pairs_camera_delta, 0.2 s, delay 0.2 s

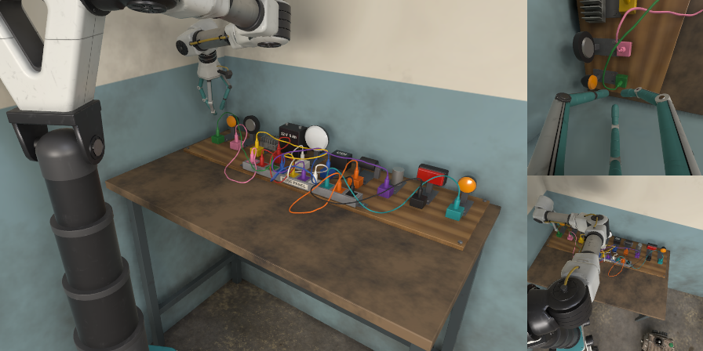R -174 -243 1478, 4 68 73, -90 35 -28, 27, tips 0 -21 200, 17 10 200, -17 10 199. Base. Camera 608, -1 -89 -46

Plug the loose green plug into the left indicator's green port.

position x=+2 y=-24 z=-57 rotation rx=-0.3 ry=+0.0 rz=+0.0 grip=-1 thumb thumb_x=+0 thumb_y=+1 thumb_z=+0 index index_x=+0 index_y=+0 index_z=+0 middle middle_x=+0 middle_y=+0 middle_z=+0 | base forward=+0 left=+0 turn_left=+0.0
